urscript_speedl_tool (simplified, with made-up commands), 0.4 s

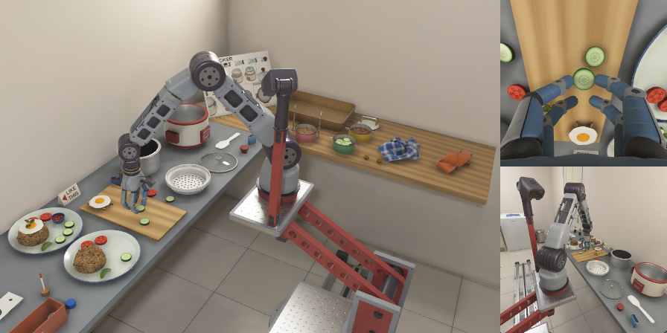R -382 1117 1423, 0 100 0, -36 0 -93, 30, tips 18 -22 147, 18 24 147, -18 16 145, -18 -17 145. Base. Camera 1183, 2 55 84, 100 -4 0

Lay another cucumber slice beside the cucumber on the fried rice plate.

speedl(in_tool([0.055, 0.218, 0.006, 0.00, 0.01, 0.15]), a=5)
rq_move(225)
set_thumb([0.000, 0.000, 0.000])
set_index([0.000, 0.000, 0.000])
set_middle([0.000, 0.000, 0.000])
set_ring([0.000, 0.000, 0.000])
set_base([0.000, 0.000, 0.000])
